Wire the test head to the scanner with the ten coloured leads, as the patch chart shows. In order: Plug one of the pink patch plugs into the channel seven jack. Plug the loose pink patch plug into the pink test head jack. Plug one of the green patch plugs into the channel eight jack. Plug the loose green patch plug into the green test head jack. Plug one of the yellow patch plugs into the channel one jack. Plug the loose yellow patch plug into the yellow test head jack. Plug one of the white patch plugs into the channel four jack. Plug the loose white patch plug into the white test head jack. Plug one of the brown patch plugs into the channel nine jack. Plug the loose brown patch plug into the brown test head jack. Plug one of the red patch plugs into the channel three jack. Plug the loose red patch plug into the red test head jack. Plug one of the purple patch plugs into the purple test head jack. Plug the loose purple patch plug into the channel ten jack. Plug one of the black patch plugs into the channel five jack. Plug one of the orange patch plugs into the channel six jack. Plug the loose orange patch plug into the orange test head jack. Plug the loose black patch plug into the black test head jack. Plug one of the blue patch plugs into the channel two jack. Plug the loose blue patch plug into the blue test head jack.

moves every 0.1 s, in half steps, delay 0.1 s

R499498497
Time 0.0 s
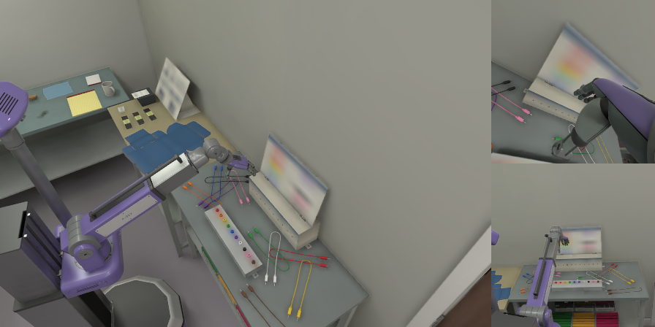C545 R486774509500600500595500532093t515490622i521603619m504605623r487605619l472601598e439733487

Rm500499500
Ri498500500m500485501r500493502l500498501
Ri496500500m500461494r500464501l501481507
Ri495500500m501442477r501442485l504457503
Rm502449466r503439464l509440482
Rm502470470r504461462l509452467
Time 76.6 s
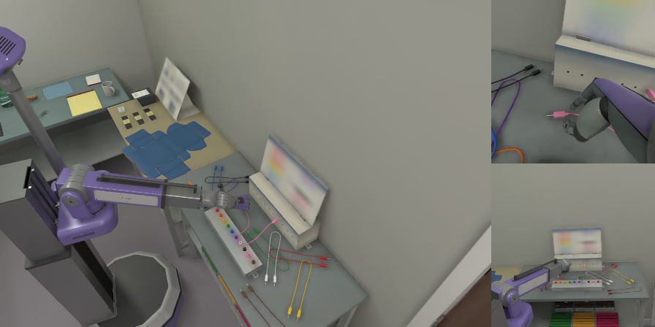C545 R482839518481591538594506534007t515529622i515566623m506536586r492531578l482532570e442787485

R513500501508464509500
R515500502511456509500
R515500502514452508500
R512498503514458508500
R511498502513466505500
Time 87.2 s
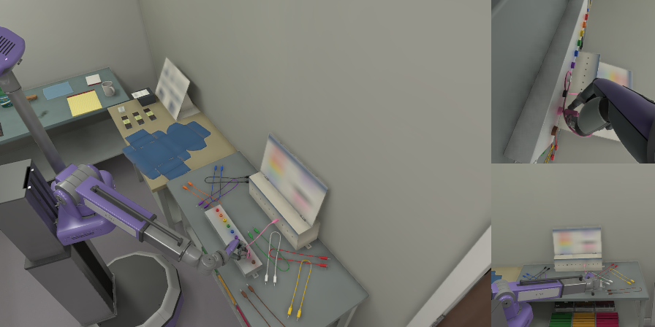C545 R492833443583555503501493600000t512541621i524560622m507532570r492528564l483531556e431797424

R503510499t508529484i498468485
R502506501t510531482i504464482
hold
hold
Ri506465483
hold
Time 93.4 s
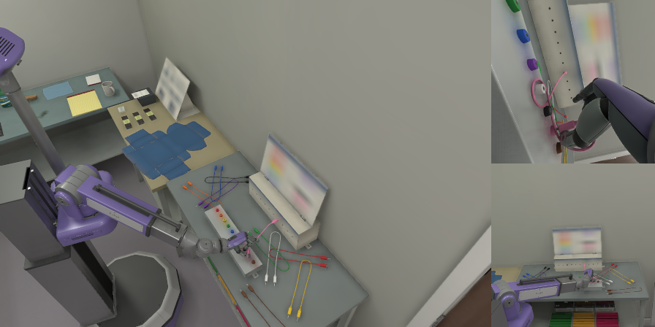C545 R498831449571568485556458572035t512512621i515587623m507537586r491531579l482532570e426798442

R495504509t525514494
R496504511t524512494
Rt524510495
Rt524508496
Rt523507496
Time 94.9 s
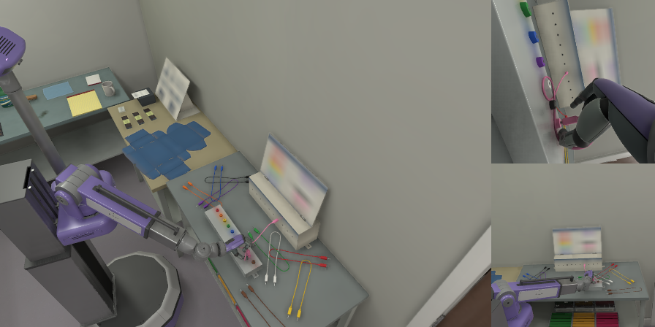C545 R495833446573567487552458574027t515511622i515570623m507537586r491531579l482532570e424799439

R492502493482476494500t500501500i500498500m500500501r500500499l500500501
R494500499478472494500t500498501i499503501m500500501
R496500500478470494500t500496501i499506501
R494500499478470494500t500505500
R493502496476468493500t500509500
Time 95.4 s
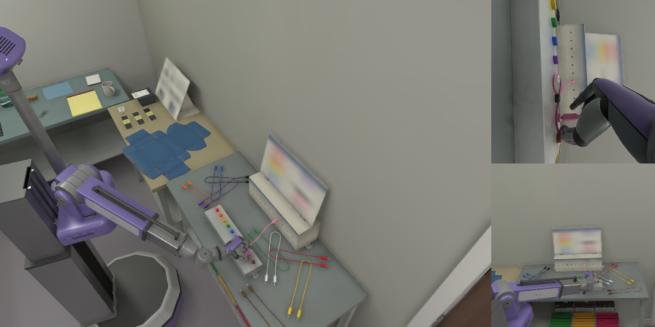C545 R494833445578562493531470590018t515518622i515567623m507536587r491532578l482532570e426799433

R494500499476468493500t500506500
R496500500478472494500t500505500
R497500498482476494500t500504500i500501500
R497500498486480496500
R497500498489486498500
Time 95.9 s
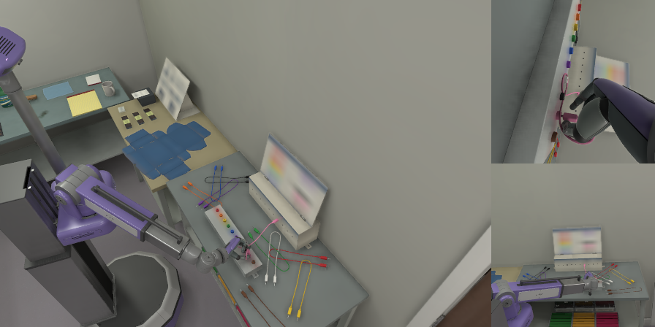C545 R493833445582557502507487599009t515527622i515567622m507536587r491532578l482532570e430797427

R498500499494492499500t500504499i500501500
Rt501519494i502485497m500499497r500499497l501500498
Rt499500500i500505500m499500500r500499500l500500501
Rt500496501i499504501
Rt501504499i500503501m500500501r500501500l500500501
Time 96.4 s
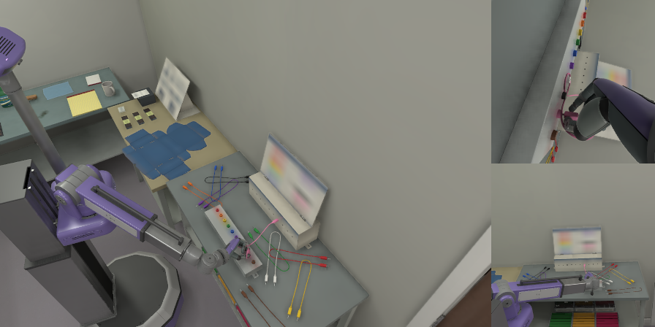C545 R492833445583556504502491600003t515532621i516564622m506536586r491531578l482532570e431797425

R499498502t503520493i503482496m501499497r500499497l501500497
Rt504533485i505468489m501498496r500499496l502499496
Rt500495501i499505501m500500501r500500501l500501501
Rt500492502i497511502r500501502
Rt500491502i497513502l500501502
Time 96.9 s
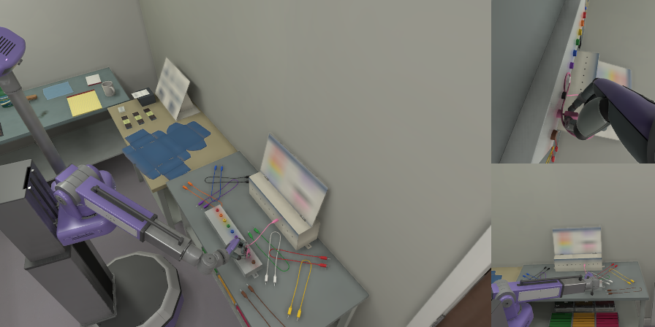C545 R492833444583556504502491600000t515535621i517557621m507535584r491530576l482531567e431797425

Rt500493501i499506501m500501501l500500502
Rt500499500i500501500
Rt500502500i500498500
hold
Rt500503500
R499498497496498500500t500506500i501496500
R500496493i501495499
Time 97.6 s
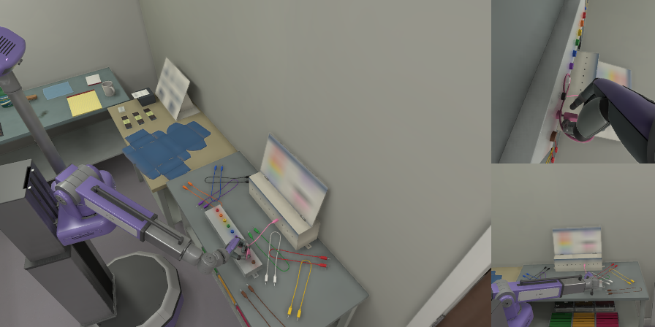C545 R492833445583556504502491600008t515529622i515567623m506536587r491532579l481532571e431797426

R502494489496500500500t500506499i501495499
R502494489t500505500
Rt500504500i500502501
Rt500503500i499508501
Rt500505500
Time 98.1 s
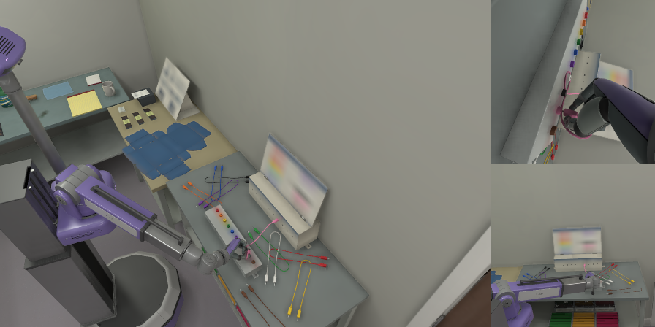C545 R493833443583556503501494600000t515536622i516563622m506536587r491532579l481532571e432796424

Rt499503499
Rt501512495i502486498m500499498r500499498l501500499
Rt503524488i504471492m500498496r500499496l502499496
Rt505532481i506464486m500498496
Rt504532482i506467486m500498496r500499496l502499496
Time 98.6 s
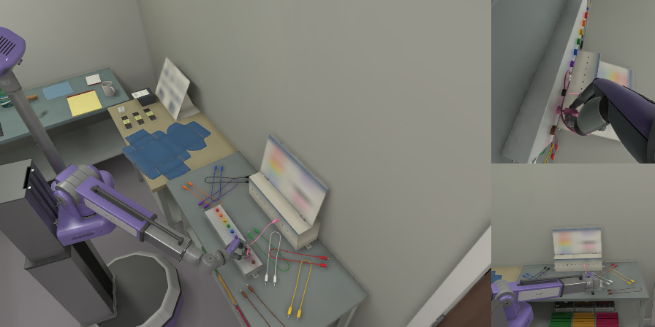C545 R493833443583556503501494600000t515540621i516562622m506536586r491531577l482532569e432796424

Rt505532482m500498496r500499496l502500496
Rm500498496r500499496l502500496
Rt505533481m500498496r500499496l501499496
Ri506468486m500498496r500499496l500499496
hold
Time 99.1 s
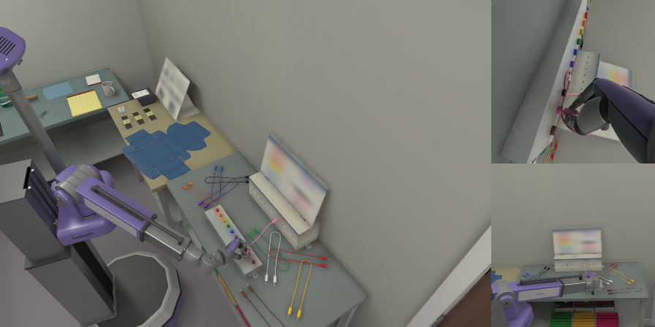C545 R493833443583556503501494600000t515541622i516561622m506535582r492530572l484530562e432796424

R498500499t505534480i506467485m501499496r500499496l500500498
R498504499m501499496r500499496l501501498
R498506499
R498510499i507466485m500499496r500500496l500501499
R501512498
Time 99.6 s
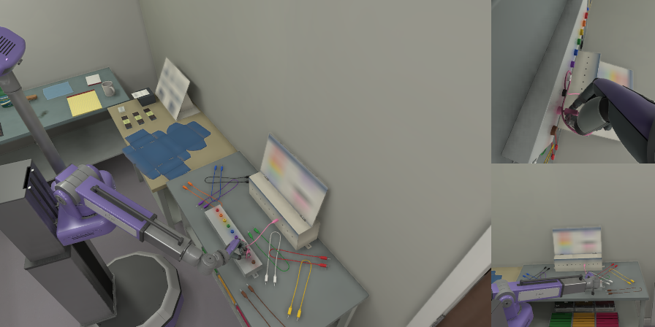C545 R493833443583556503501493600000t514541622i516561622m507535580r492528567l484530558e432796424

R501512498
Ri507465484m500499496r500500497
hold
hold
R503512499t509536477i508461481m501499496r500501498l501500500
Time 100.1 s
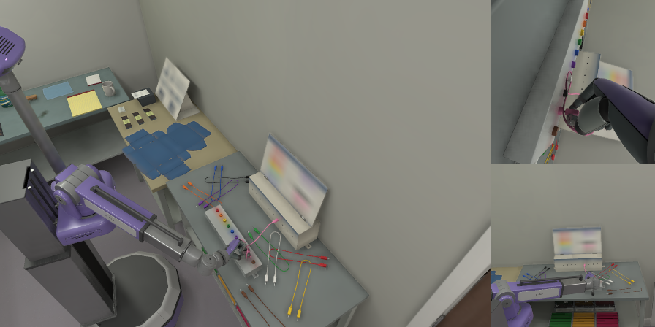C545 R492833443583556503501493600000t512542621i516562622m506535577r492528565l483531557e432797424

R503514499t509537476i508460480m501499496
R503516499m500499496
R503518499m500499497
R504518500
Rm500499498
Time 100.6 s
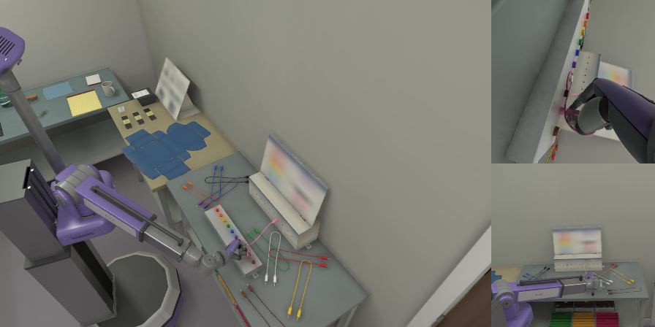C545 R492834443583555503501493600000t510543621i516562622m507534572r492529564l483531556e432797424

R504516500
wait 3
R504516498
R505516496
R505516496
R505516496
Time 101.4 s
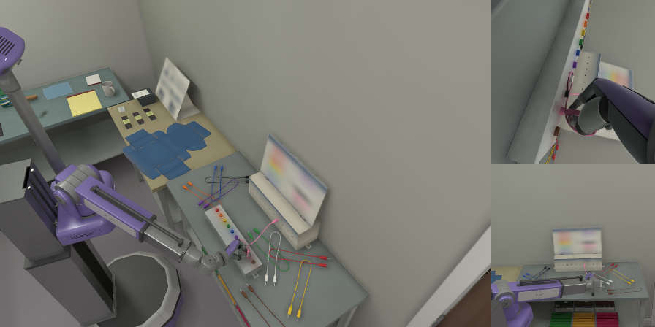C545 R492834443583555503501493600000t509543620i516562622m507534571r492529564l483531556e432798424

R506516494
hold
hold
hold
R504516493502500501500
R502516492506500501500
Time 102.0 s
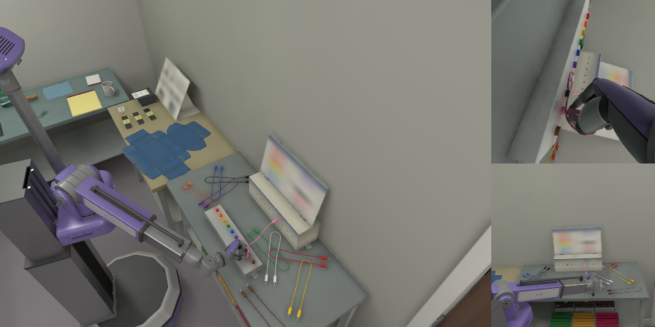C545 R492834442583555504501492600000t509544620i516563622m507534571r492529564l483531556e432798423

R503516490508500502500
R504514489508500502500
R504514489509500501500
R504514489507502500500
hold
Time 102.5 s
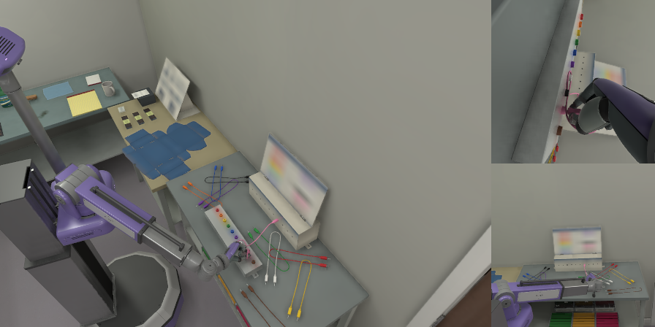C545 R492835442583555509500484599000t509546619i515565623m507534571r492529564l483531556e432800420

hold
hold
R503514495
R502516497499500502500
R504516498
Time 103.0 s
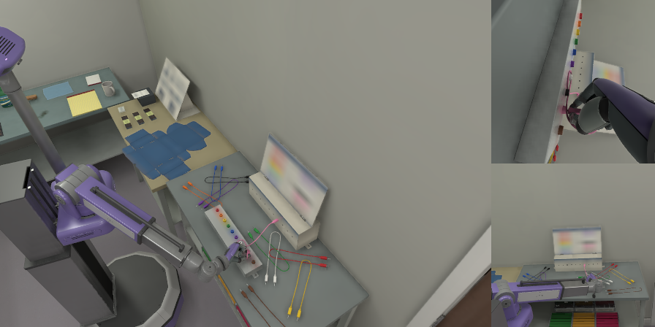C545 R492835441583554509501482598000t509546619i515565623m507534571r492529564l483531556e432802420

R504516498
R504516498
R504516498
R504516498
hold
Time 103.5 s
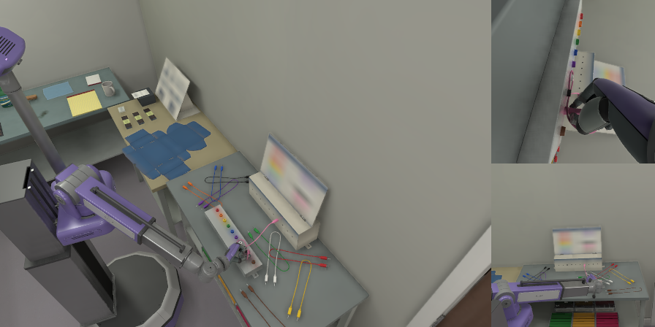C545 R493836442583555510500482598000t508547619i516565623m506534571r492529564l483531556e432802420

hold
R503506499t512528482i507460482m500499500r499500500l500500502
R502500501t510512494i504475493m500500506r499500506l500500506
R502498501t507490501i500494499m500501512r499501506l500501511
R502496501t506483503i498502500m500501509r499502511l500500508
Rt506484502i498504500m500503511
Ri498504500m500502507l500500502
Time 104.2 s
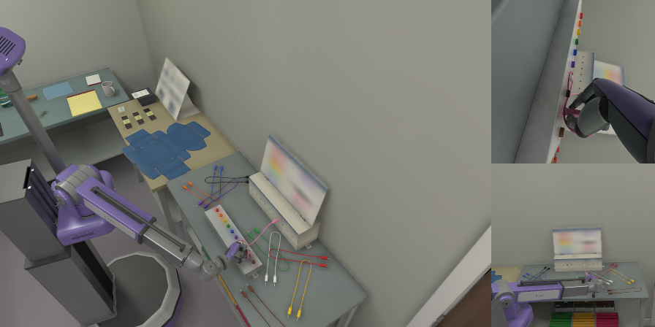C545 R493836442583555509501482598000t512540620i517563623m506534577r492529571l483531563e432802421

Rt501496500r500501502l500502505
Rt500499500i499500500
Ri500499500l500501502
R493498500l500500502
R482494499
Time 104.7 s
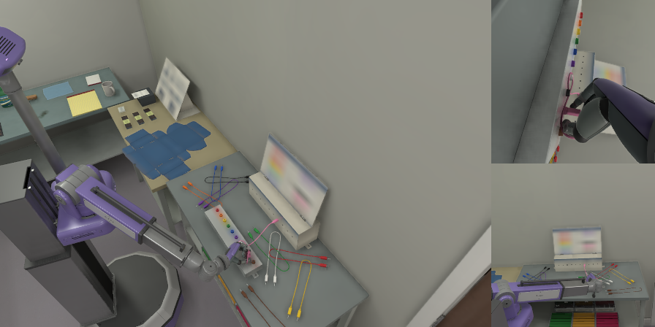C545 R493836442583555509501483599009t516528622i515567623m506536586r491532578l482532569e432801421

R466480499501502503500t499500501
R451460501503504506500
R457434510507506516500
R487408522512508528500t500501500
R522398538515510541500
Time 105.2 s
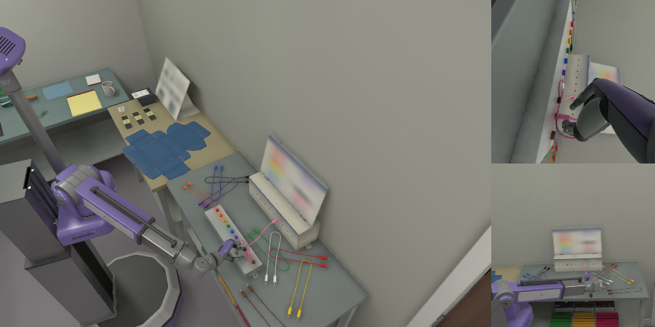C545 R485828442580559508504481598008t515528623i515566623m506536586r491532579l482532570e425794422

R543410553519512550500
R556434563522516557500
R563460567522520561500
R565486568519524562500
R563508567517528563500
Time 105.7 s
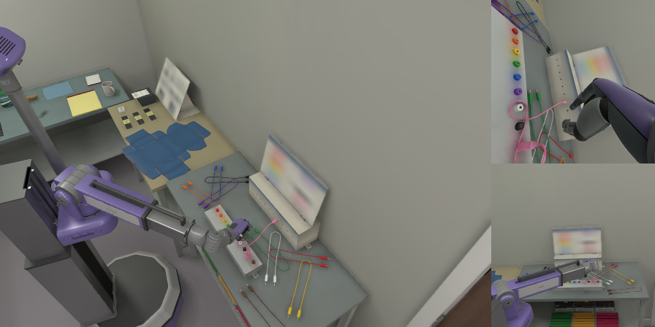C545 R494810456548587512527472592008t515528622i515566623m506536586r491532579l482532570e442770432

R557528561515530562500
R551548552514534564500
R540564542512536560500
R533578535506536557500
R521584531504532549500
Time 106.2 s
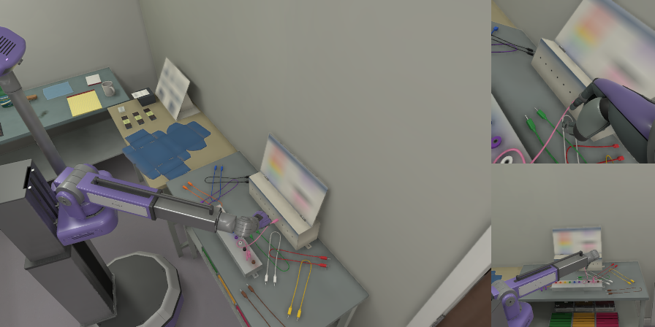C545 R506820470500598518562486577008t515528622i515566623m506536586r491532579l482532570e467772443

R510582527503526539500
R499566522500516523500
R493544517498506511500
R492524509
hold
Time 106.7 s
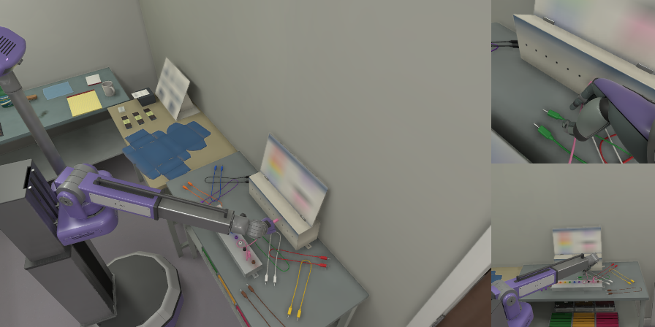C545 R508838477475594522577506564008t515528622i515566623m506536586r491532579l482532570e477785450

R497502501
hold
Rm500501500
hold
R496500502
R492504507502498501500m499500501
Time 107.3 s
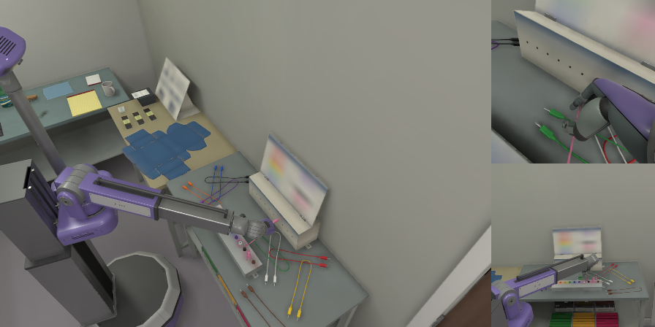C545 R508839477475594521577506564008t515528622i515566623m506536586r491532579l482532570e477787450

R485510514
R482516519503496502500
R481520521
R484524519
R489520512
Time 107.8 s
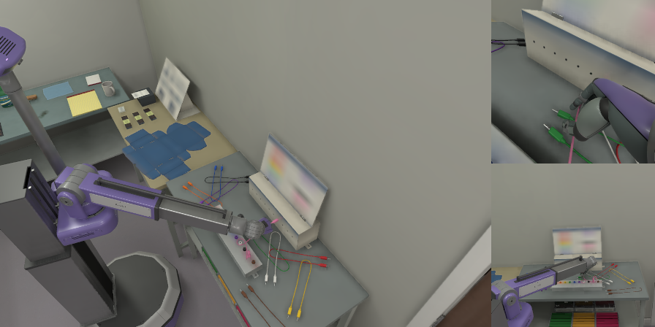C545 R505842480474594523575505566008t515528622i515566623m506537587r491532579l482532570e475790453

R495516504m501500499
R497508501
hold
hold
R497504501t500503500i500498500
R497506501t500506499i501495499
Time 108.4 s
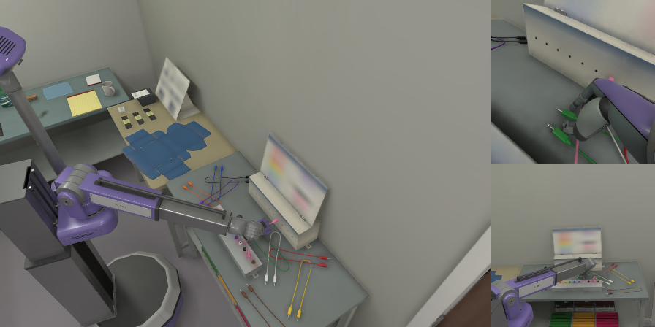C545 R503846482474594523575505566008t515528622i515566623m507537587r491532579l482532570e474793454

R497506501t500506499i501495499
R498506499t500505500i500497500
Rt500504500i499502500
hold
R499504502t499504500i500499500
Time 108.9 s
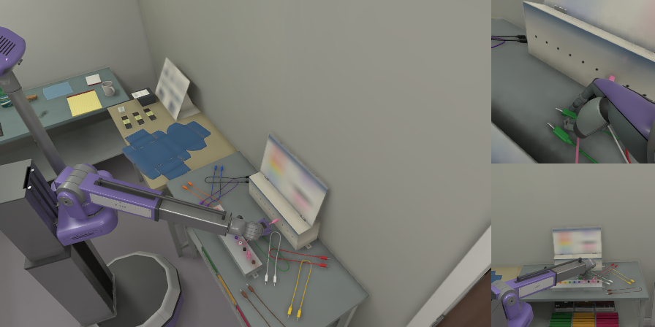C545 R503847482474594523575505566000t516535622i516562622m507537587r491532579l482532570e474794454

Rt499505500i500496499
hold
R499504502i500499500
Rt500510495i501492498m500499498r500499498l500500499
Rt502520490i503481494m500498496r500499496l501499497
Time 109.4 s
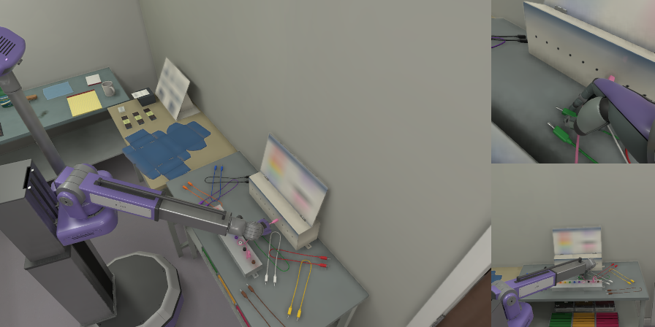C545 R503847482474594523575505566000t516537623i516562622m507537587r491532579l482532570e474794454

Rt503527486i505473490m500498496l501499496
Rm500498496r500499496l502499496
Rt503525487m500498496r500499496l502500496
Ri505474490m500498496r500499496l501500496
Rt503526487m500499496r500499496l501499496
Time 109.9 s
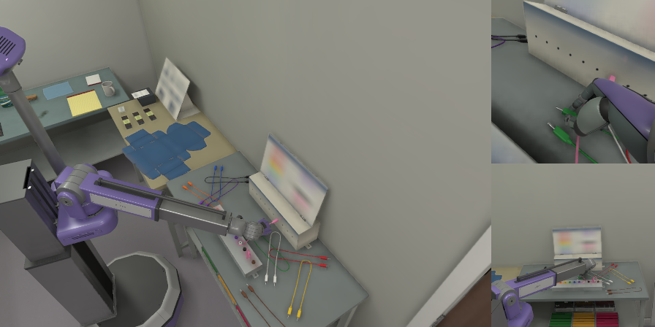C545 R503847482474594523575505566000t516539621i516560622m507534582r491530574l484531564e474794454

R499496502m500499496r500499496l500499496
R497488501i505473489m500499496r500499496
R500472500t503527486m500499496r500499496
R502450497t501520491i503480493m500499496r500499496l500501498
R508428491501502498500t500513496i502488497m500499496r500500496
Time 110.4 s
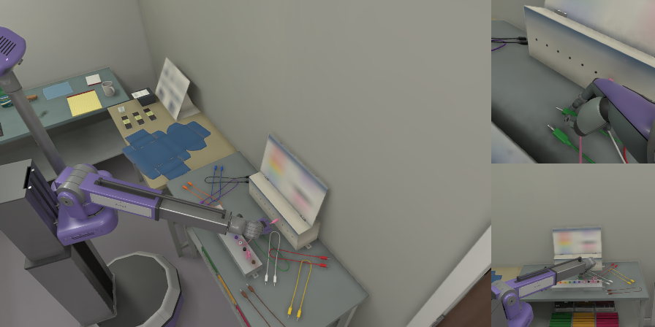C545 R503844482473594523575505566000t516539621i516560622m507533576r492528568l483530559e474792454

R513408485499504495500m500499496r500500496
R518392481497510494500t501513495m500500496
R521380480494516494500r500500497
R523374476492522493500t501517493i502485496
R523374476492524493500t502520491i503482494
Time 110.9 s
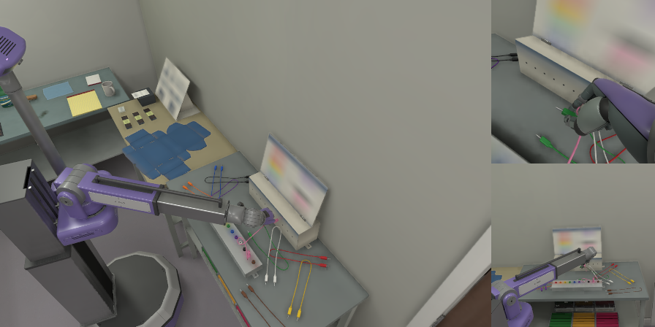C545 R508818478479595522581504559000t515538622i516560622m507533571r492528565l483531557e474771452

R523376476492528493500t502522490i503480493r500501498
R523376476494532494500t503525488i504477492
R523376476497534494500t504527486i505474490
R524376475498536492500i505473489
R523378476498536492500t504528485
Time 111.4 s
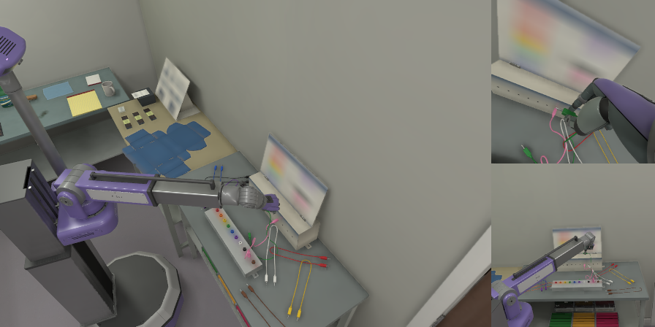C545 R515787472490597521593502535000t515538622i516559622m507533570r492529564l483531557e471744452

R523376476501538491500
R521378475501538491500
R521376475503538490500
R521378475504538489500
R521378475505536487500
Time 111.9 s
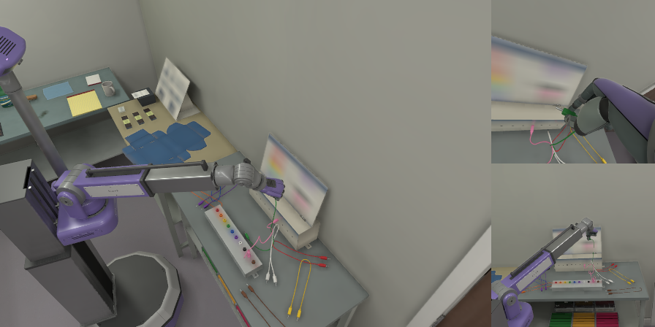C545 R521757465504597523600495503000t515539622i516559622m507533570r492529564l483531557e468719454

R521376475506536485500
R521378475507534483500
R521378475507532483500
R521376475507528483500
R521380475507524483500
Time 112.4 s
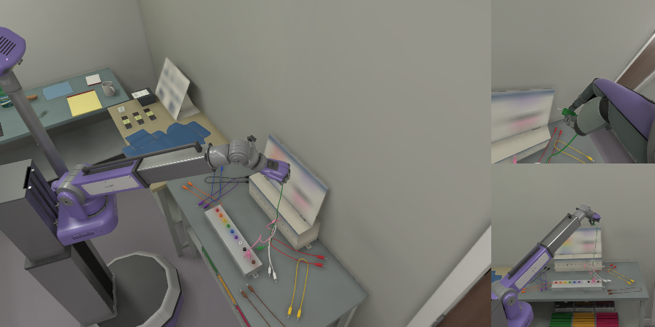C545 R528726459524594525595483473000t515539622i516559622m507533570r492529564l483531557e466696455

R520388477507522483500
R518402481506518485500
R513420485504512489500
R509440489502506492500
R505460491500504496500
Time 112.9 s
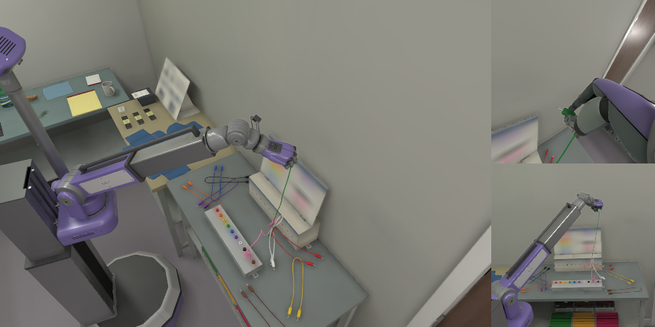C545 R533703455537589525588475459000t515539622i516559622m507533570r492529564l483531557e467678454

R500478496
R498490499
R497496501501500498500
hold
hold
